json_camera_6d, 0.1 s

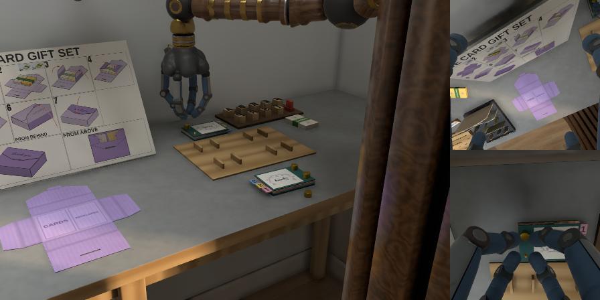R -106 -108 1253, 1 91 41, 96 10 -25, 24, tips 0 -22 178, 22 0 179, 0 22 178, -22 0 179. L -362 -331 919, 0 90 44, 67 -33 66, 195, tips 0 110 179, 110 0 179, 0 -110 179, -110 0 179. Camera 470, 0 -92 -40
{"right": {"position": [-0.106, -0.108, 1.253], "rotation": [0.271, -0.392, 0.879, 0.963, 0.103, -0.250], "gripper": 0.024, "thumb": [0.000, -0.022, 0.178], "index": [0.022, 0.000, 0.179], "middle": [0.000, 0.022, 0.178], "ring": [-0.022, 0.000, 0.179]}, "left": {"position": [-0.362, -0.331, 0.919], "rotation": [-0.740, -0.300, 0.602, 0.672, -0.328, 0.664], "gripper": 0.195, "thumb": [0.000, 0.110, 0.179], "index": [0.110, 0.000, 0.179], "middle": [0.000, -0.110, 0.179], "ring": [-0.110, 0.000, 0.179]}}

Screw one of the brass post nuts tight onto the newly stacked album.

{"right": {"position": [-0.106, -0.110, 1.252], "rotation": [-0.144, -0.394, 0.908, 0.990, -0.059, 0.131], "gripper": 0.024, "thumb": [0.000, -0.022, 0.178], "index": [0.022, 0.000, 0.179], "middle": [0.000, 0.022, 0.178], "ring": [-0.022, 0.000, 0.179]}, "left": {"position": [-0.362, -0.331, 0.919], "rotation": [-0.740, -0.300, 0.602, 0.672, -0.328, 0.663], "gripper": 0.195, "thumb": [0.000, 0.110, 0.179], "index": [0.110, 0.000, 0.179], "middle": [0.000, -0.110, 0.179], "ring": [-0.110, 0.000, 0.179]}}
